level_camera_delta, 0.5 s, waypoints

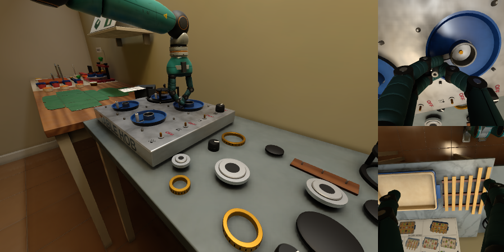R 399 -31 -308, 0 100 0, -71 0 71, 126, tips 0 -75 146, 12 74 147, -12 74 147. L -27 158 534, 4 100 -3, 91 -2 42, 0, tips 0 4 145, 12 -4 145, -12 -3 146. Base. Head 45 26. Camera 243, 0 44 90, 100 0 0

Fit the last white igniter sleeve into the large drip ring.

R500500500 L499500500500500500523t500516500i500483501m500482501 B500500500 E499500
